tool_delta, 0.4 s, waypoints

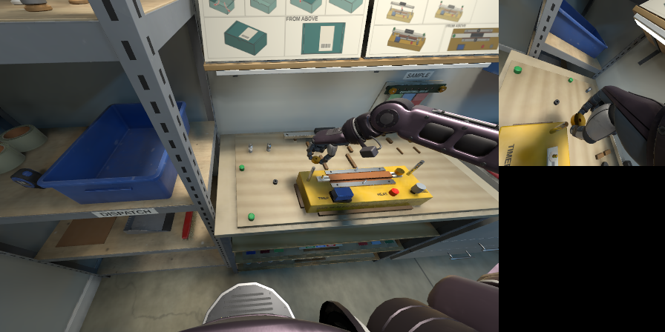R 203 364 347, 0 100 1, -83 -1 56, 9, tips 13 25 104, 13 57 105, 5 37 53, -9 35 47, -18 35 43. Base. Camera 542, 0 75 66, 100 0 0

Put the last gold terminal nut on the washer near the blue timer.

R484465542501500493491t501511497i501490498m500500500r500500500l500500500 B500500500
